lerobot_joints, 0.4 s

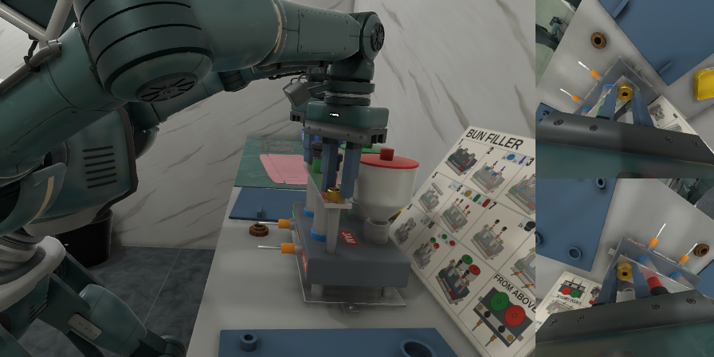R joints 121 24 -106 76 -62 95 9, 510 -126 188, -1 0 -100, -64 76 1, 25. L joints 119 22 -101 76 -65 96 -8, 509 103 188, 1 1 -100, 87 49 2, 25. Torso joints 242. Base. Camera 394 -632 330, 2 97 -26, 100 -1 5
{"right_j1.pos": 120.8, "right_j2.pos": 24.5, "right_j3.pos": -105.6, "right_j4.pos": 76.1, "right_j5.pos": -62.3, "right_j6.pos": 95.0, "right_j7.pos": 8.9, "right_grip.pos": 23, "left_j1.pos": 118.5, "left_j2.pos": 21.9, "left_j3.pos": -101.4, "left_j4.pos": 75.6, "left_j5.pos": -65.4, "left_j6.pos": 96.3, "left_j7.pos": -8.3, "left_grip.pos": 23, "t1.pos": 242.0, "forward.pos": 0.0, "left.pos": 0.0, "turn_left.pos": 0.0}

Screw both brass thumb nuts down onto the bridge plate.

{"right_j1.pos": 125.2, "right_j2.pos": 23.0, "right_j3.pos": -113.1, "right_j4.pos": 76.0, "right_j5.pos": -57.1, "right_j6.pos": 91.6, "right_j7.pos": 62.6, "right_grip.pos": 19, "left_j1.pos": 114.7, "left_j2.pos": 22.4, "left_j3.pos": -95.3, "left_j4.pos": 75.5, "left_j5.pos": -69.3, "left_j6.pos": 100.8, "left_j7.pos": -62.9, "left_grip.pos": 18, "t1.pos": 241.9, "forward.pos": 0.1, "left.pos": 0.1, "turn_left.pos": 0.0}
